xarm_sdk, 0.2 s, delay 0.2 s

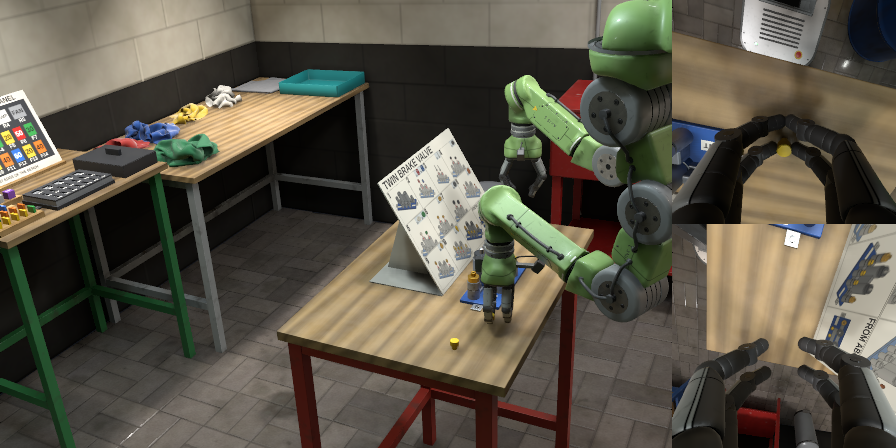R 420 -362 128, 0 0 -100, 97 25 0, 32, tips 18 -24 146, 18 24 146, -18 24 147, -18 -24 146. L 330 83 24, 0 0 -100, -21 98 0, 0, tips 18 7 144, 18 -5 144, -18 -14 146, -18 15 146. Base. Camera -116 1402 882, 49 -77 -41, -86 -50 -9
right.set_servo_cartesian([420.5, -362.2, 128.2, -179.8, 0.0, 104.7])
right.set_gripper_position(216)
right.move_thumb(18.1, -24.3, 146.4)
right.move_index(18.4, 23.7, 146.5)
right.move_middle(-18.4, 23.8, 146.8)
right.move_ring(-18.4, -23.6, 146.1)
left.set_servo_cartesian([330.1, 82.9, 24.4, 179.9, -0.2, -167.9])
left.set_gripper_position(0)
left.move_thumb(18.4, 7.3, 144.3)
left.move_index(18.4, -5.5, 143.5)
left.move_middle(-18.4, -13.9, 146.3)
left.move_ring(-18.4, 15.3, 146.0)
base.move(0.0, 0.0, 0.0)

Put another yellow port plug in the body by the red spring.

right.set_servo_cartesian([420.0, -362.0, 128.5, -179.9, 0.0, 104.7])
right.move_thumb(18.1, -24.0, 146.3)
right.move_index(18.4, 23.9, 146.1)
right.move_middle(-18.4, 24.1, 146.9)
right.move_ring(-18.4, -23.7, 146.1)
left.set_servo_cartesian([336.8, 27.5, 64.5, 180.0, 0.0, -166.2])
left.set_gripper_position(24)
left.move_thumb(18.4, 10.3, 145.4)
left.move_index(18.4, -9.3, 145.5)
left.move_middle(-18.4, -10.9, 145.3)
left.move_ring(-18.4, 11.3, 145.0)
base.move(0.2, -0.1, 0.0)
